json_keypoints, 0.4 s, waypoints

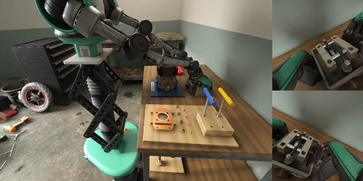R 638 5 804, 1 23 -97, 100 -3 1, 73, tips 15 -12 123, 17 108 123, 7 44 74, -10 39 65, -21 38 59. L 646 150 777, -2 -29 -96, -100 5 0, 11, tips 15 -28 124, 15 -65 126, 6 -43 78, -10 -41 64, -21 -40 59. Base. Camera 314 -736 1242, -11 85 -51, 99 9 -6
{"right": {"points": [636.2, -22.2, 921.0, 591.1, 6.8, 804.0, 684.1, 3.9, 804.5], "thumb": [15.2, -12.3, 122.6], "index": [17.4, 107.7, 123.0], "middle": [6.6, 43.9, 73.7], "ring": [-9.7, 39.4, 65.3], "little": [-21.4, 38.5, 58.5]}, "left": {"points": [647.8, 184.6, 892.3, 630.3, 151.1, 777.3, 661.4, 149.5, 777.3], "thumb": [14.6, -28.1, 124.4], "index": [14.8, -65.1, 126.0], "middle": [6.4, -43.3, 78.4], "ring": [-10.3, -41.0, 64.4], "little": [-21.4, -39.5, 58.8]}, "base": [0.0, 0.0, 0.000]}

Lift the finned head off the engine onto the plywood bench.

{"right": {"points": [635.8, -16.5, 921.1, 591.3, 11.2, 803.9, 682.6, 9.6, 804.4], "thumb": [15.4, -12.6, 122.7], "index": [18.8, 104.0, 125.1], "middle": [6.6, 43.9, 73.8], "ring": [-9.7, 40.4, 66.2], "little": [-21.1, 38.9, 58.7]}, "left": {"points": [644.4, 184.4, 885.1, 625.7, 149.7, 770.7, 657.4, 147.9, 770.4], "thumb": [14.9, -27.8, 124.6], "index": [14.6, -63.6, 125.1], "middle": [5.8, -45.9, 81.5], "ring": [-10.2, -40.0, 65.7], "little": [-20.9, -39.6, 59.1]}, "base": [0.1, 0.1, 0.000]}
